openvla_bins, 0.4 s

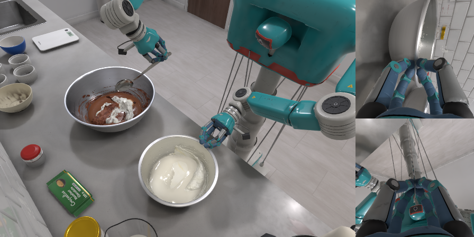R -52 -212 771, 50 32 80, 47 -88 7, 0, tips 0 -7 122, 6 0 122, 0 7 122, -7 0 122. L 92 86 755, -68 72 -18, 34 9 -94, 7, tips 0 13 122, 7 0 123, 0 -7 123, -13 0 122. Camera 1614, 4 -66 -75

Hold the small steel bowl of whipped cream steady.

143 140 103 87 149 158 0 128 128 128 128 128 128 128 127 128 128 128 129 128 128 128 128 128 128 0 128 128 128 128 128 128 128 128 128 128 128 128
